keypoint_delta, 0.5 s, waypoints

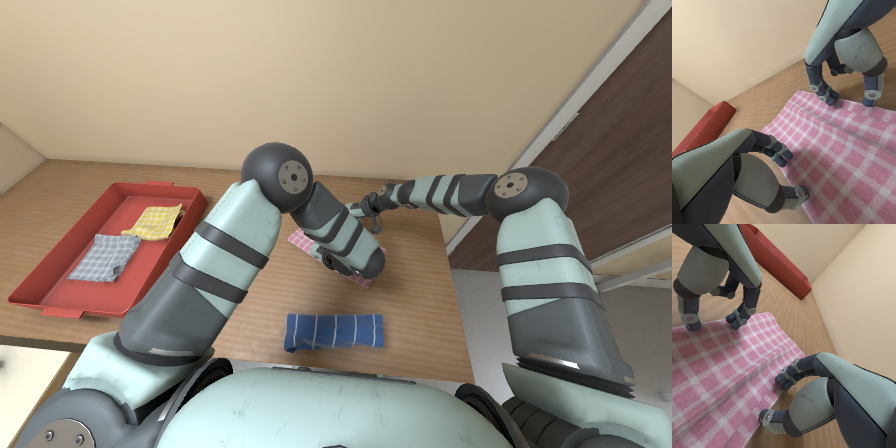R 39 614 409, -7 99 -10, -90 -2 44, 34, tips 13 16 105, 20 63 106, 5 63 105, -8 34 55. L -27 613 306, 7 99 11, 75 2 -67, 34, tips 13 -16 105, 20 -63 106, 5 -63 105, -8 -34 55. Base. Head 5 55. Camera 638, 0 82 57, 100 0 0

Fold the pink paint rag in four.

R500507500496499503504499499t500499500i500500500m500500500r500500500 L500508500497500503504500497t500501500i500500500m500500500r500500500
